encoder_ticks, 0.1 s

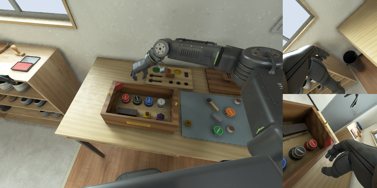R joints 82 35 -95 84 106 -47 -50, 561 -67 1021, 13 -1 -99, 6 100 0, 23, tips 13 21 105, 20 57 105, 6 57 105, -8 34 56, -18 33 50. L joints 122 86 -129 93 99 -47 -13, 500 480 1091, 0 0 -100, -97 26 0, 81, tips 13 10 103, 18 -89 104, 3 -90 105, -11 -90 102, -24 -88 86. Torso joints 834. Base. Head -9 54. Camera 126 -9 1494, 57 -9 -81, -15 -99 0
2977,2449,970,3004,3258,1509,1477,23,13,21,105,20,57,105,6,57,105,-8,34,56,-18,33,50,3440,3031,583,3103,3178,1515,1902,81,13,10,103,18,-89,104,3,-90,105,-11,-90,102,-24,-88,86,834,0,0,2048,1950,2666

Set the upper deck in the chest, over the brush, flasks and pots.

2999,2484,926,3026,3190,1576,1647,23,13,21,104,20,56,105,6,57,106,-9,34,55,-18,33,50,3440,3031,583,3103,3179,1515,1901,81,13,10,103,18,-89,104,3,-90,105,-11,-90,102,-24,-88,86,834,0,0,2048,1952,2666
